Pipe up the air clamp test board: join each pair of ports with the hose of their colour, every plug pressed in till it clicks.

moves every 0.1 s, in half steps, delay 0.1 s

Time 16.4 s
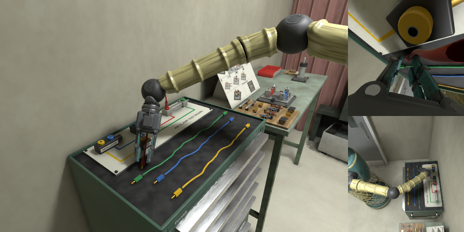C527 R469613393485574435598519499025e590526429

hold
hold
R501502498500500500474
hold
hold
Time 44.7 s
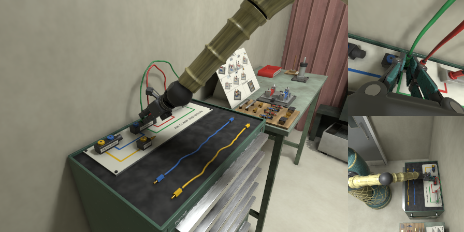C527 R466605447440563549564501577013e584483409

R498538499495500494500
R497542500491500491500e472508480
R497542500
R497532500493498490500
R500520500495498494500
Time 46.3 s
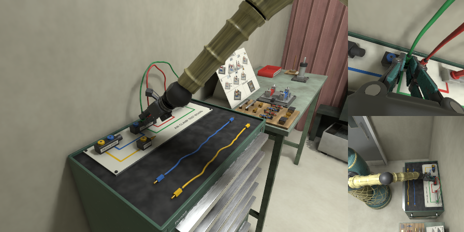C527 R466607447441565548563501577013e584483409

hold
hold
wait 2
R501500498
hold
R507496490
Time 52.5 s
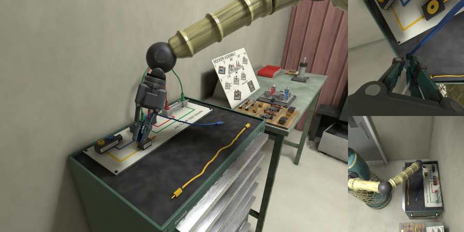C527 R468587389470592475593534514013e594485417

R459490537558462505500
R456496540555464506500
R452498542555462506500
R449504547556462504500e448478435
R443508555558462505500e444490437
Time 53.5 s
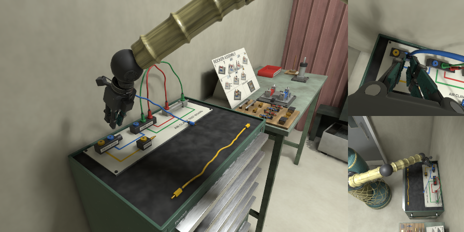C527 R442589414461586532563500577013e570483395

R491502509e494510501
Re498502499
hold
hold
hold
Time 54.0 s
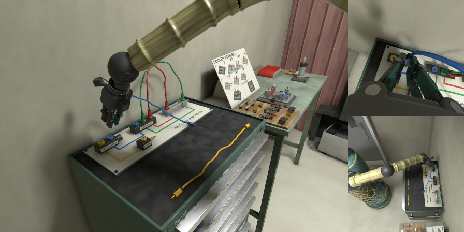C527 R440590415460586532563500577013e570484395

hold
R498526499
R497550500503500500500
R497556500e482526497
R498542499
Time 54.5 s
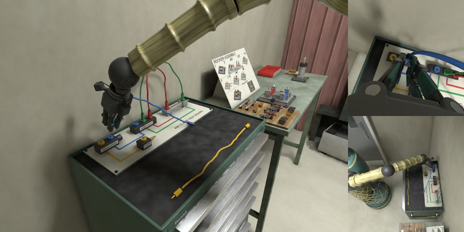C527 R440597416460586533563499577013e567488394

R503528500
R503520500
R501520498
R498524499
R500520500
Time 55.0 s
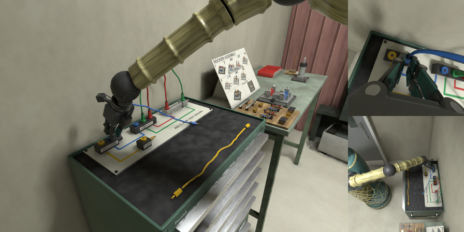C527 R440603415460585533563499577013e565491393

R500516500
hold
hold
R499524502496500495500
R499538502495500494500
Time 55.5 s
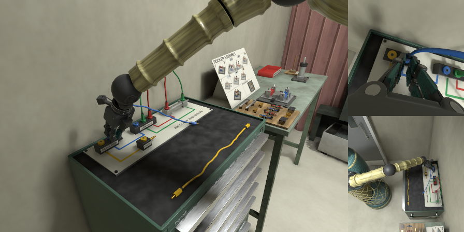C527 R440604415460585534563499577013e564492393

R499546502495500494500
R499552502
R497552500493500490500
R499540502e498538520
R500524500495500494500e501522516
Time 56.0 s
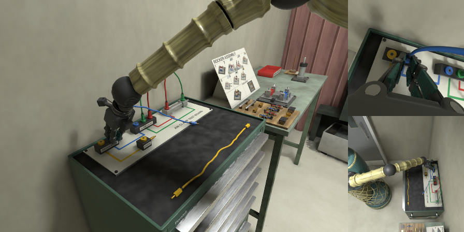C527 R440606416460586533564500577013e564494394

R500510500500500497500e502504504
R500500500501500498500
R500494500
R500492500
hold
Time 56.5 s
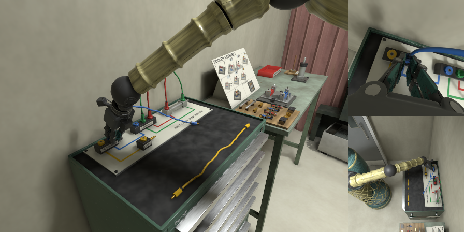C527 R440606416461586533563499577013e564493394

hold
R501498498
hold
hold
R501498498500500500500
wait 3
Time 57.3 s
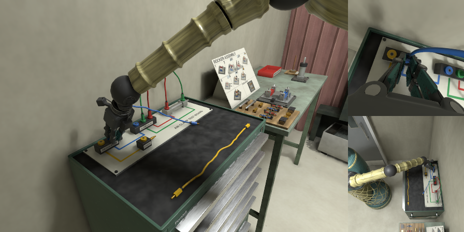C527 R440606416461586533563499577013e564493394

hold
R500500500500500500513
hold
R501500498
hold
R505496496
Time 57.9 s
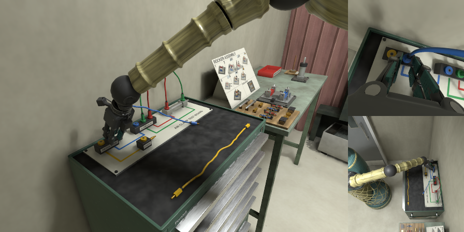C527 R440606416461586533563499577026e564493394

R524482488502500501500
R549468484500498497500
R579456493496490482500e561454539
R601454511490482466507e580476570
R611458531484476454500e580496580
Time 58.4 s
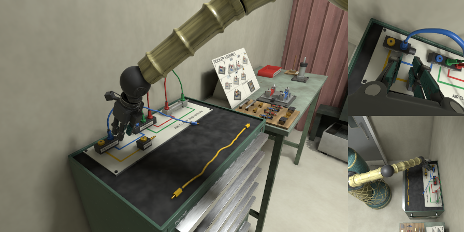C527 R455598414469591528557494582032e576483401

R608464542483474448508e567512571
R605470549483472445500e549522558
R602476554481470444506e531528542
R599480562482470443500e513532529
R597488568482470443506e499536519
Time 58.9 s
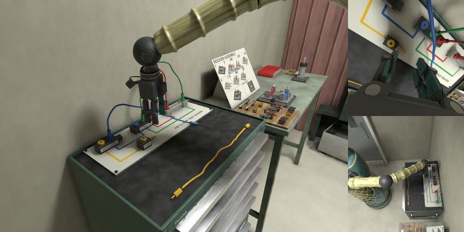C527 R483590428510599511529486595047e588487415

R593496570482470443500e485540511
R589502572482472443500e475544504
R586514575483472441500e469556502
R579526575486472445500e464562501
R566540565488476455500
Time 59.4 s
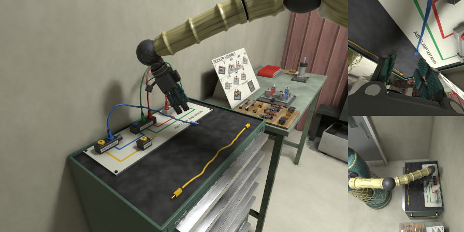C527 R506592448555584506497495600054e583500417

R548542550492484467500
R531536532496490482500
R517528517
R510516507
R503504502
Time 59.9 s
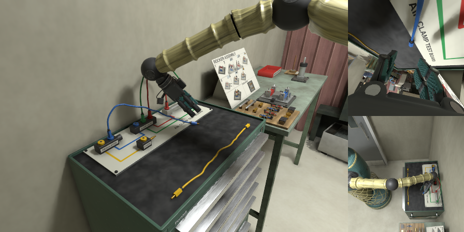C527 R514601456566575507488500599054e580508418

hold
hold
R500510493509496501472
R504522488518492503500
R504532488525488506500e505480496
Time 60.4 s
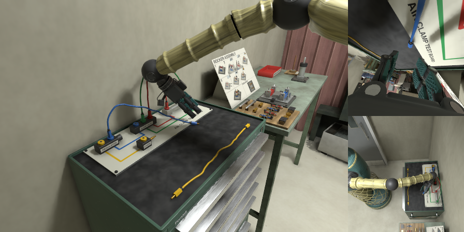C527 R514603455565575514485494599026e580506417

R505536494524486508500
R506538499516492505500
R505536504506498502500
R501530506
R500518503
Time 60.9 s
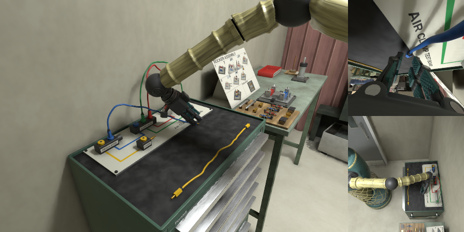C527 R515613455561574527480481596026e580506417

R500508500
hold
hold
R501502498500500500474
hold
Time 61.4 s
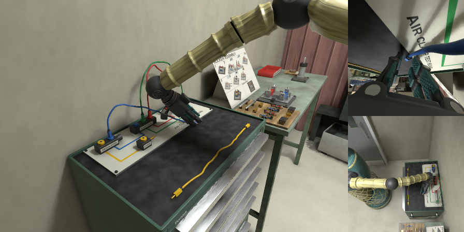C527 R515614455561574527480481596025e580506417

hold
R501502496
hold
hold
R500486497499500502500
R496458495500504507500e521472505
